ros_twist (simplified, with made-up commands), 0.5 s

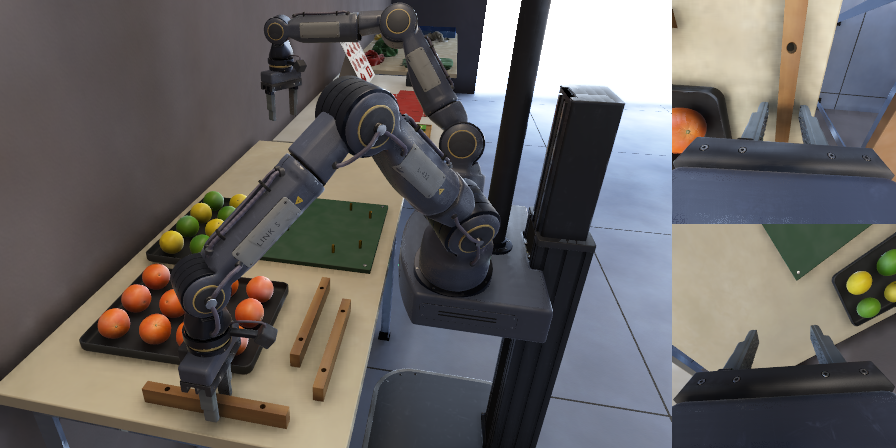R 561 -280 230, 0 0 -100, 50 86 0, 68. L 411 545 11, 0 0 -100, -1 100 0, 40. Base. Camera 116 1043 628, 19 -86 -48, -98 -22 1

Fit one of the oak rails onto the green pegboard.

right_twist: {linear: {x: 0.000, y: 0.000, z: 0.000}, angular: {x: 0.00, y: 0.00, z: 0.00}}
right_gripper: {position: 0.068}
left_twist: {linear: {x: 0.000, y: 0.001, z: -0.001}, angular: {x: 0.00, y: 0.00, z: 0.00}}
left_gripper: {position: 0.000}
cmd_vel: {linear: {x: 0.000, y: 0.000}, angular: {z: 0.000}}
